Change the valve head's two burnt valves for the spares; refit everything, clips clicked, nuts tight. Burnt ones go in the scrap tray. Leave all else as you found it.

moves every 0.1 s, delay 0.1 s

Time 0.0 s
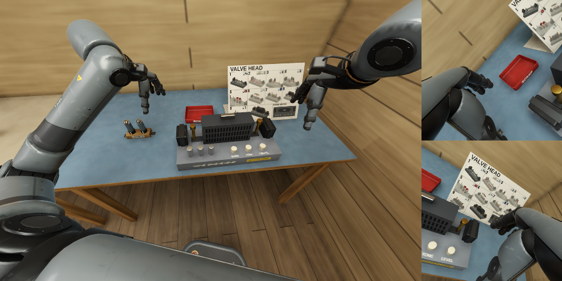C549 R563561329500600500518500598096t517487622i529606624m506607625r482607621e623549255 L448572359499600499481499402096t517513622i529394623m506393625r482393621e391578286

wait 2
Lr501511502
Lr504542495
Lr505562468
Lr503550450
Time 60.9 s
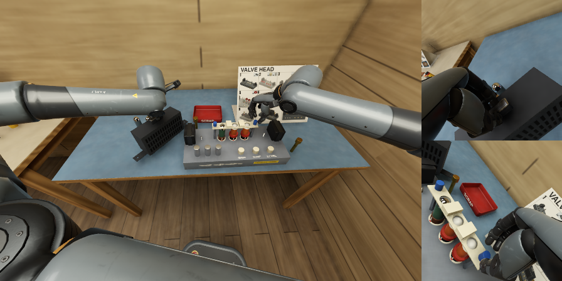C549 R547596363500600500452500588023t517527623i525567625m506567624r487540567e615545271 L440598368500600500575500434009t518465623i525439625m506440625r486457556e391533291

R500512499i500499500m500499500
R500510499t501511498i500495499m500495499r500500499
R500506499t500502500i500497500m500497500r500500501
Rt500507498i500496499m500497499r500500499
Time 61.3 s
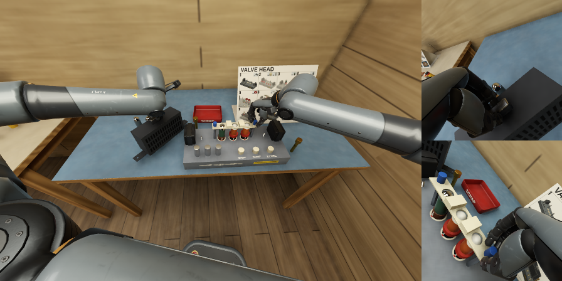C549 R547601363500600500452500588014t518533623i525564624m506564624r487540566e615548271 L440598368500600500575500434009t518465623i525439625m506440625r486457556e391533291

Rt501516494i499491497m500492497r500500497 Lt504466483
Rt502523491i499488496m500489496
Rt502514495i499493498m500493497r500500497
Rt501507498i500498500m500496499r500500497
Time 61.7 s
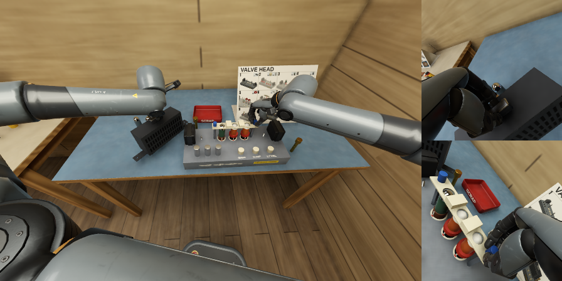C549 R547602363500600500452500588005t517538621i525559623m506561623r487540563e615548271 L440598368500600500575500434009t518465623i525439625m506440625r486457556e391533291

Rt501503499i500499500m500498499r500500497
R501501500t501500500i500501500m500499500r500500497
R501504500t500494502i500504501m500503501r500500497
Rr500501500
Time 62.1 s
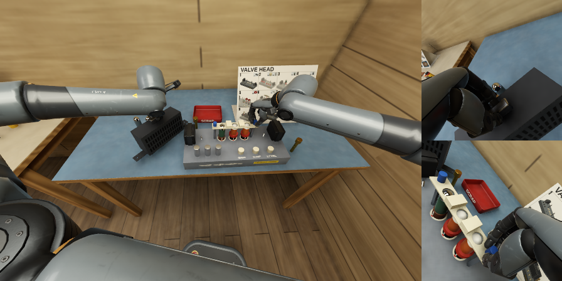C549 R547602363500600500452499588009t518535622i525560623m506562624r487540559e615548271 L440598368500600500575500434009t518465623i525439625m506440625r486457556e391533292

Rt499497500m500501500r500501503
Rt499499500i500502501
Rt500501500i500501501m500499500
Rt500506499i500499500m500497499
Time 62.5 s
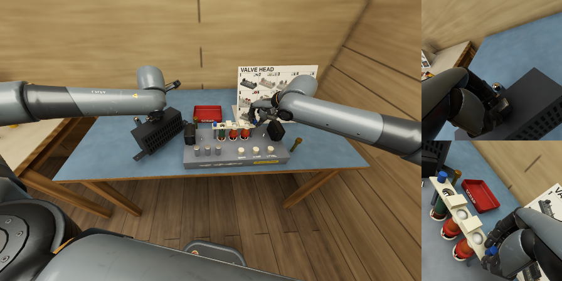C549 R547602364500600501452499588012t517533623i525560624m506563624r487541562e615548271 L440598368500600500575500434009t518465623i525439625m506440625r486457556e391533292

R501501499t501517495i499494498m500492497 L501506500
R502498500t503528488i499487495m500487494r500500498 L501516500e502501503
R501497500t504531485i499484494m500484493r500500497 L500517500
Rt504529485 L500508500
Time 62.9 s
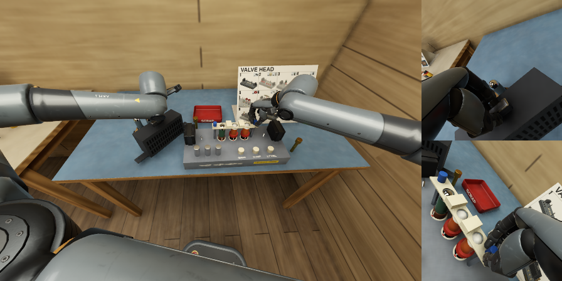C549 R547601363500600500452500588005t517538622i525558623m506560623r487541561e615548271 L440604368500600500575500434009t518465623i525439625m506440625r486457556e392534292

R501497500t504530484i499484493m500484492r500501497 L500503499t503466483m500517491
L501504499t502470486i499518493m500515493
R501497500500500500500r500501498 L501503499t501487496i499508498m500507498
Lt501500500i500499500m500501500
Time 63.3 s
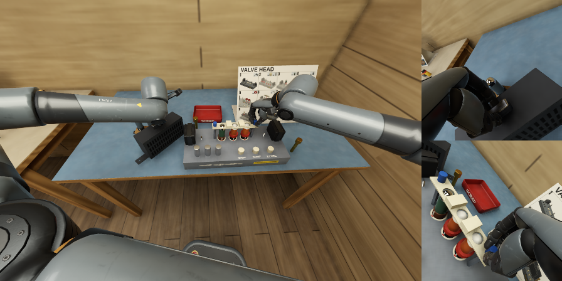C549 R547601363500600500452500588004t517539622i525558623m506561624r487542558e615548271 L440606368500600500575500434010t517466623i525439625m506439625r486457556e392534293

L500500499t501501500m500499500
Lt501501499i500498499m500498499
R501495500 Lt500501499i500497500m500498499
R501493500 Lt500503499i500495500m500496499r500500501
R501490501t505529486r500500499 L500496500t500509500i501492500m500492500r500501505
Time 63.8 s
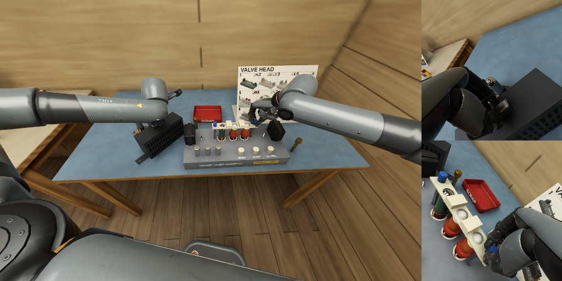C549 R547601363500600500452500588004t517539622i525559624m506561624r486543557e615548271 L440606368500600500575500434016t518469623i525436624m506438625r486457556e392535293

R501492500t505527487i499485494m500485493 L500492500t500508500i500495500
R501492500t503521491i499489496m500488495 L500488500t499504500r500501505
R500492500t502515494i499492497m500491496r500501499 L501484499t499498500i500501500m500502500r500502506
R500492500t501507498i500496499m500495498 L507481498500504500500m500502500
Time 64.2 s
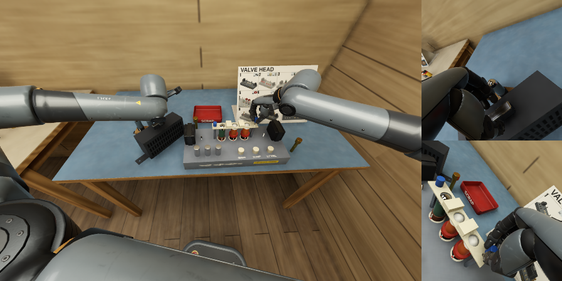C549 R547598363500600500452500588004t517539622i525559624m506560624r486543556e615547271 L440603368500600500575500434030t517477623i526430625m506430625r487458561e391534292

R501491500t501504499i500497499m500496498 L515481498500509500500t501486498i500506499m500506498r500501501
R511490506 L523485498500513500500t500499501i500502500m500501500r500500501
R525491513r500500501 L529492497500516501500t501491498i500505499m500505499r500500499
R536498520t501507498e501496498 L533496497500517501500t500505501i500499501m500499501r500500501
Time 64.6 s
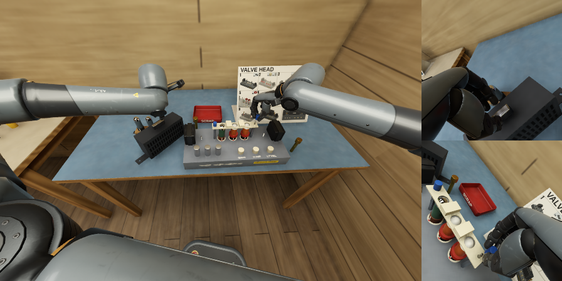C549 R550593365500600500452500588006t517536623i525559624m506560624r486544555e615545271 L447595367500600500565500424019t517469623i525434624m506434624r487460566e392532293

R542507523t501509497i500496499m500496498 L534497497500518500500r500500501
R543512524t501512496i500494498m500494498r500499500 L533496497500518500500m500497501
R543513523t502514494i499493497m500493497 L532497497500518500500
R543514523 L532497497500517500500e508497508
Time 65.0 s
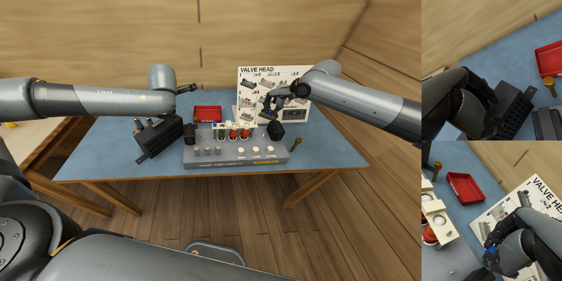C549 R568596375500600500452500588006t517537623i525559624m506560624r486543556e614547272 L462594366499600500542501409023t517473623i525433625m506433625r487460566e395532296

R542518523 L532496497500517499500
R537523520t502517493i499491497m500491496 L532496497500518499500
R531529516t502522491i499488496m500488495 L532497497500518500500
R520535511t502523490m500488494 L532497497500517500500
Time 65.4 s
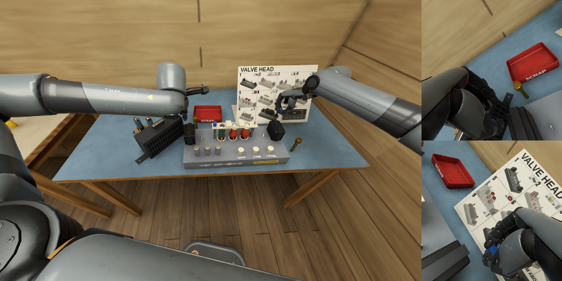C549 R583603384500600500452500588005t518538622i525559623m506560624r486543556e611550276 L474592365500600500521500402024t517473623i525433625m506433625r487460566e397531299

R511539506t502522491e492516508 L532496497500517500500
R504542502t502519492i499489496m500489495e494515504 L532496497500518500500
R501542500t502516494i499491497m500490496 L533496496500518499500
R500529499t502514495i499492497m500492496 L532497496500518499500
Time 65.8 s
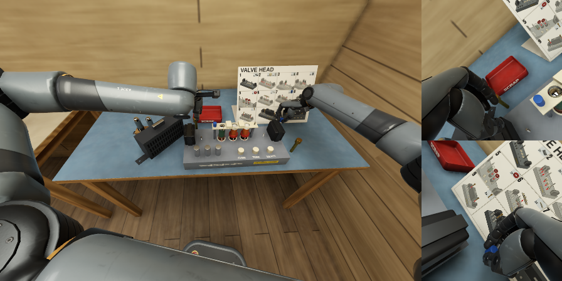C549 R589620387500600500452500588004t517538622i525559624m506560624r486543556e608558279 L488591364499600500494500400024t517473623i525433625m506433625r487460566e402532304

R500511500t502512496i499493498 L531497497500517500500e513498510
Rt502511497m500493497 L528503497500515500500
Rt501510497i500494498m500494498 L523509497500512500500
Ri500495498m500495498 L513510498500507499500
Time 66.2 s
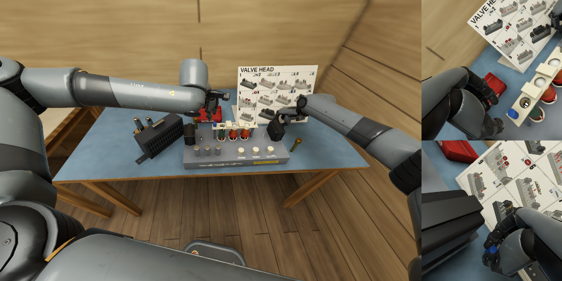C549 R589628387500600500452500588005t518537623i525558624m506560624r486543556e606561280 L501591362499600500470500405024t517473623i525433625m506433625r487460566e408533308

Rt501508497i500496498m500496498
Rt501507498i500497499
Ri500496499 L499499500500500500500
Rt501510496i500495498m500495497
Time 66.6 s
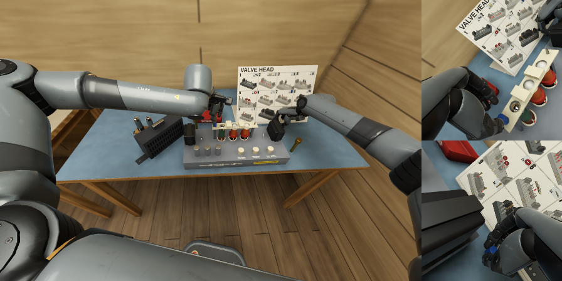C549 R589628387500600500452500588006t518537623i525559624m506560624r486543556e607561279 L504594362500600500464500407024t517473623i525433625m506433625r487460566e409534309

Rt501511496i500494498m500495498 L500500500
hold
Rt501515495i499492498m500492497
Rt501516494i499491497
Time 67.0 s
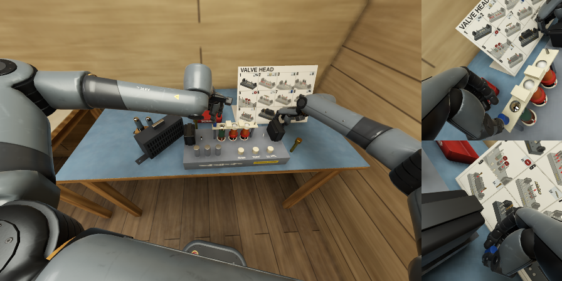C549 R589628387500600500452500588006t518537622i525559624m506560624r486543556e607561280 L504594362500600500464500407024t517473623i525433625m506433625r487460566e409534309

Rm500491496
Rt501513495i499492497m500492496 L500501500
Rt501512496i499493498m500493497
Rt501511496
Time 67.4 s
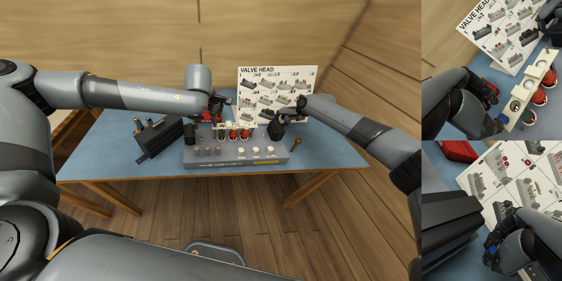C549 R589628387500600500452500588005t517537622i525558624m506560624r486543556e607561280 L504594362500600500464500407024t517473623i525433625m506433625r487460566e409534309

Rt501510497i500494498
Rt501509497i500495498m500494498 L500502499
Rt501508497m500495498 L499509498
L499515497
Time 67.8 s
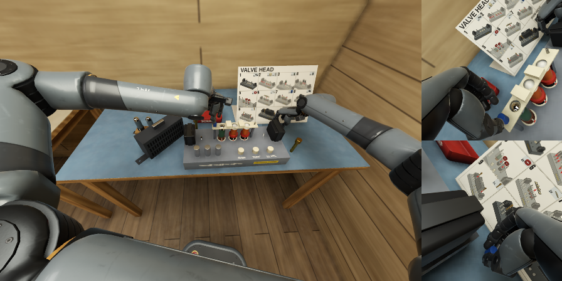C549 R589628387500600500452500588006t517537623i525558624m506560624r486543556e607561280 L504594362500600500464500407024t517473623i525433625m506433625r487460566e409534309

Rt501508498i500496499 L499515498
Rt501510497i500495498 L500513499t500496500i500504500m500504500
Rt502512496i500494498m500494497 L500512500t500494499i500505499m500503499
Rt501511497 L500510500t500499500i500503500m500501500
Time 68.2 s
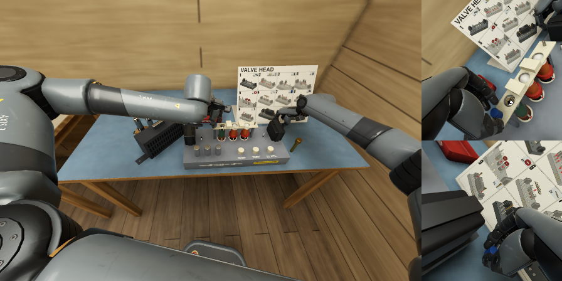C549 R589628387500600500452500588006t517537623i525558624m506560624r486543556e607561280 L504600361500600500464500407022t517472623i525434625m506434625r487460566e409537310

Rt501510497m500495498 Lt500497499i500503499m500502499
Ri500495498 Lt501487496i499507498m500507498r500500498
Rt501509497 Lt502478492i499511496m500511496r500500497
Rt501508498i500496499 Lt502484494m500508497r500500497
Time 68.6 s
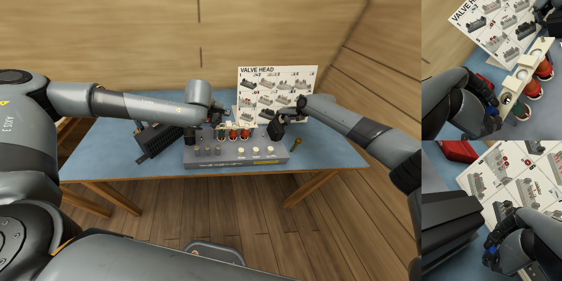C549 R589628387500600500452500588006t517537623i525558624m506560624r486543556e607561280 L504603361500600500464500407007t517464621i525440624m506439623r487460565e409539310

Rm500496499 Lt501493498i500505499m500503499r500500497
Rt501507498 Lt500497500i500502500m500501500r500500497
Rt501506498i500497499 Lt500499500i500501500r500500497
Rt500503499i500498499m500498499 Lt500501500i500501500m500499500r500500497
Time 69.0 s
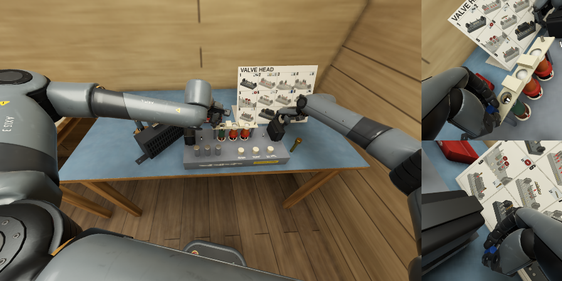C549 R589628387500600500452500588006t517537623i525559624m506560624r486543556e607561280 L504603361500600500464500407007t517464622i525440624m506440623r487460561e409539310

Rt500501499i500499499r500500501 L500502500t500502500i500499500r500499498
Rm500499499r500499502 L500504500m500499500
Rt500504499m500498499r500499502 Lt500500501i500500501m500500501r500499501
Rt501509497i500496499m500496498
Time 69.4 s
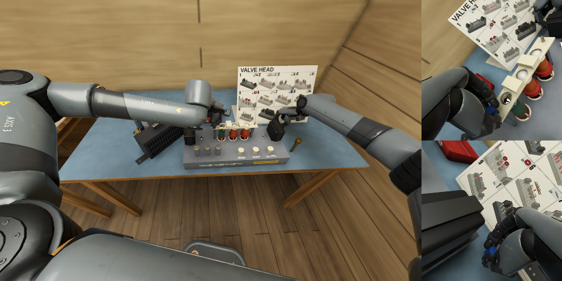C549 R589627387500600500452500588008t517535623i525559624m506560624r487542558e607561280 L504603361500600500464500407010t517466622i525440624m506439623r487459559e409539310

Rt502516495i499493498m500493497 Lt501498500i500501500m500502500
Rt502518493i499491497m500491496r500501499 Lt500499500m500501500
Rt502516494 Lt500497500i500501500m500502500r500500501
R500510500t501514495 L499501500t501488496i500506498m500506498
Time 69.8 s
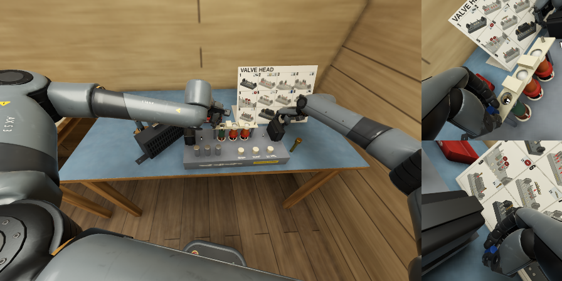C549 R589628387500600500452500588005t518538622i525559624m506560624r487542558e607561280 L504603361500600500464500407009t517466623i525441624m506439624r487458560e409539310

R500522500t501513495i499492497m500492496r500500499 L498497500t503478491i499511496m500511495
R500523500t501512496m500493497 L499497500t504472487i499515494m500514493r500500498
R500515500t501510497i500494498m500494498 Li499516494
R499506500t500504499i500498499m500498499 L499496500r500499497
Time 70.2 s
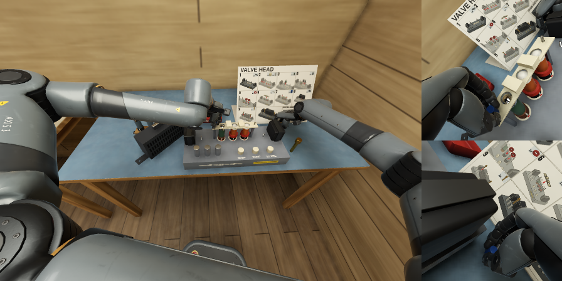C549 R589635387500600500452500588005t517537623i525558624m506560624r486542557e604565280 L504602361500600500464499407005t517463622i525442624m506441624r487458560e409539310

R500503500t500500499i500501500m500501500r500500501
Rt500499500i500501500m500501500 Lt503475488m500513494r500499498
R500502499t500499500i500502500m500502500 Lt503476489i499515494m500512494
Rt500498500i500503500m500502500 Lt503477490i499514494
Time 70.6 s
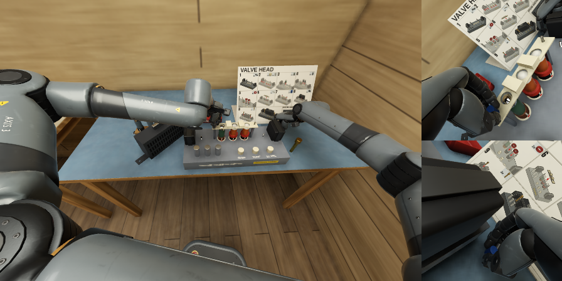C549 R589636387500600500452500588008t518536622i525560624m506562624r486542557e604566281 L504602361500600500464500407005t517462622i525442624m506441624r486457557e409539310

Rt500494500i500505500m500504500 Lt503478491i499513495m500511495
Rt499491501i501507501m500506500r500499504 L499495500t503479491
Rt499489501i501507501r500499505 L499493500m500510495
R500498499t499490501i501507501m500501500r500499505 L499491500t503481492i499512495
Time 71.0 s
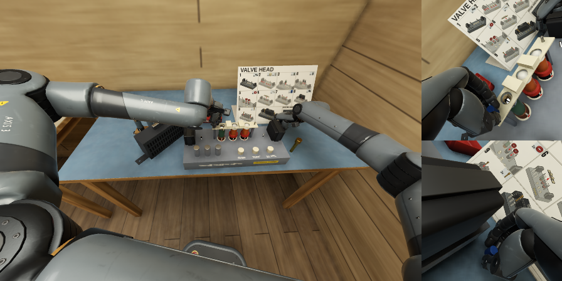C549 R589636387500600500452500588015t518533622i525564624m506566624r487542559e604566281 L504602361500600500464500407005t517462622i525442624m506441624r486457557e409539310

R500494499t499492501r500499505 L499493500t502484493i499510496m500508496e501494499
R499487500t500498501i500502501r500499504 L500492500t501493498i500505499m500504499e501493499
R499480500t500502500i500498500 L499491500t499500500i500499500m500499500e501494499
R500466500t501504500i500497500m500500501 L500491499t500499500i500499500
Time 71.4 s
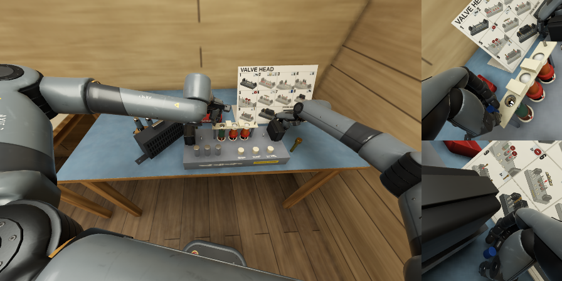C549 R589632387500600500452500588029t516523624i526570625m506567624r487540566e606563280 L504598361500600500464500407006t517464623i525441625m506441625r486457557e408535309

R500453500 L499491500i500501500m500501500
R499446499e509474495 L490489506500502500500i500501500
R496445498t500498500i500501500m500502500e507472497 L477488516500505500500
R485450495499502500500t500492500i501507500m500508500 L466493523500507500500i500502499m500502499
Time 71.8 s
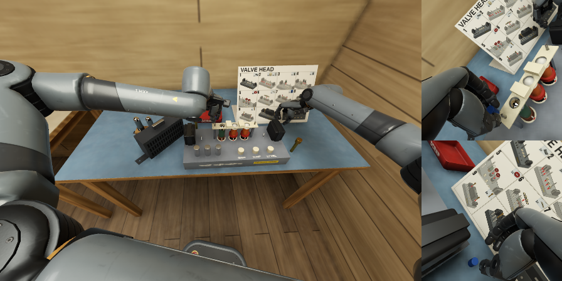C549 R589615387500600501452500588025t517526624i525568625m506567625r487540566e608556278 L502594362500600500463500407008t517464623i525440625m506439625r486457557e407534308

R473456492499504500500t500488500i501512500m500513500 L460501528500507500500
R461469487500506500500t500490500 L458506529500507500500t500497499
R454481485500509500500 L459507529501508500500m500502499e486499487
R450490483500510501500 L459506529501508500500t501496499e490498490
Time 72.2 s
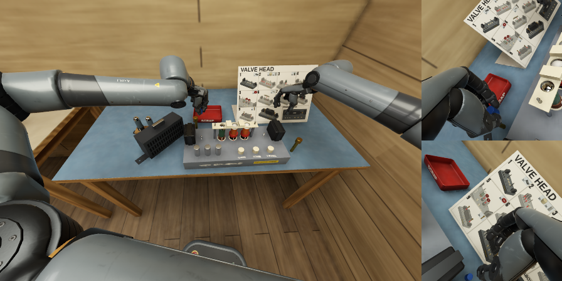C549 R579597383500600500457500590046t517516624i526578625m506579625r487540566e612547275 L487594373500600500453500412008t517465623i525441624m506440625r486457557e400533302

R449494483500509501500 L459506529500507500500e493500493
R448497482500509500500 L458507529500507500500t501495498e496501496
R448497483500509500500 L458507530500508500500i500502499
R448498483500509501500 L458506529500508500500t500495498i500503499m500502498
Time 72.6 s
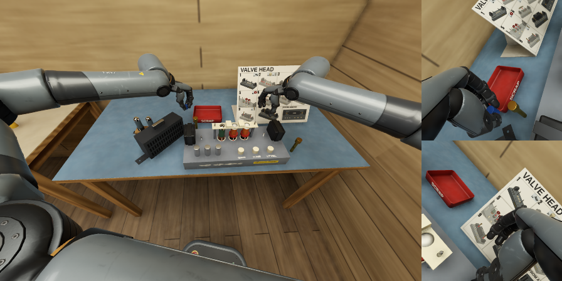C549 R554594375501600500472500596050t517514624i527580625m506580625r487540566e611544276 L466597387500600500442500418007t517464622i525440625m506440625r486457557e396534299

R448497483500509501500 L460507528501508500500t500499500i500502500m500503499r500503510
R448497482499509500500 L460509529501508501500t500494499i500505499m500505499r500502508
R448497482499509500500 L460512528500509501500t501486496i499508497m500508497r500500503
R453503484500508500500e479500519 L464519525500508500500t502483494i499508497m500508496r500500497
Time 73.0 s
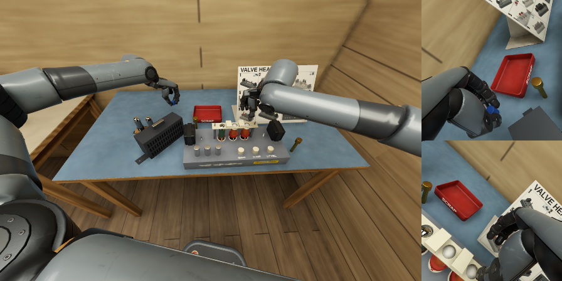C549 R535592368500600500483500599050t517514624i527580625m506580625r487540566e606545281 L451600398500600500434500425007t517465623i525441625m506441624r487460564e398537301

R460510487500507500500 L471526521501506500500t501488496i500506498m500506497r500500497
R475510492 L481533514t501492498i500504499m500504499r500500497
R491504497 L490538507t501494498i500503499m500503499r500500497
L496541503t501496499i500502499m500502499r500499497e508516507
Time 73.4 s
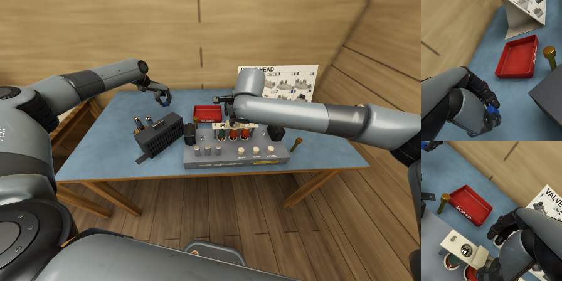C549 R518595362500600500493500600050t517514624i527580625m506580625r487540566e598546288 L438613407501600500428500431006t517464623i525441624m506441625r487459560e404548307

L500540501t500498499
L500527500t500499499i500501499m500501499r500499500
R500499500500501500500 L499511500t500497499r500500501
L499501500t501494498i500502499m500502499
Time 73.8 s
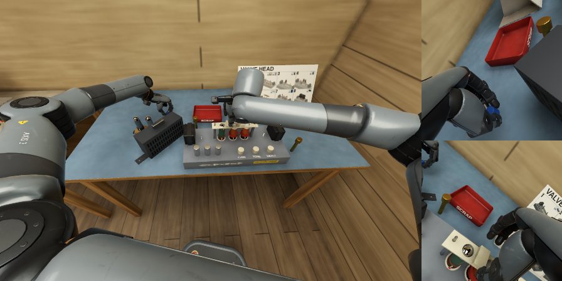C549 R518595362500600500493500600050t517514624i527580625m506580625r487540566e598546288 L437627408500600500428500431008t517465623i525441624m506440624r487458558e406552309

R500500499 Lt501489497i500505499m500505498
Lt502483494i499509498m500509497
Lt502482493i499510497m500509496r500499499
R500503500 L500505500t501485495i499509497r500499498
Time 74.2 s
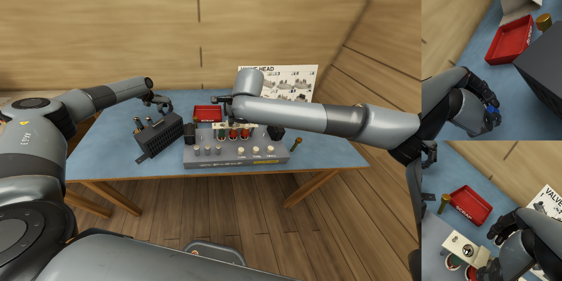C549 R518595362500600500494500600050t517514624i527580625m506580625r487540566e598546289 L437627408500600500428500431005t518463622i525441625m506441624r487458559e406552309

R500510500 L500518500t501489496i499507497m500506497
R500515500t500506500i500495500m500495500 L501527500t501491497i500505498m500505498
R500514500t500507500 L501522500t500494498i500504499m500503499
R500510500i500495500m500494500 L500512500t500496499i500502499m500502499
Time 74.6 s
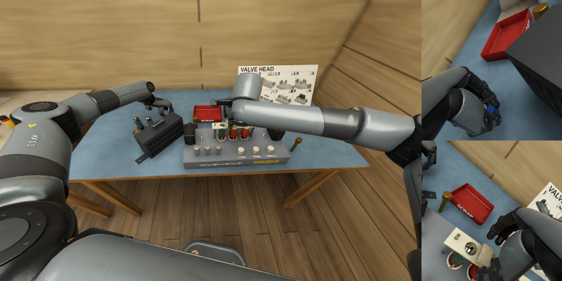C549 R518599362500600500494500600044t517517624i526577625m506578625r487540566e598549289 L438635408500600500428500431006t517463623i525441624m506441624r486457557e408557310

R500506499t500504500i499494500m500494500 L499505500t500499500i500501500m500501500
R500504499t500504500i499494500m500494500 Lt500501500i500499500m500500499
Rt500504500i499494500m500494500 Li500499500m500499500
Rt500504500i500500499m500500499 L500501500t500502500i500498500m500498500
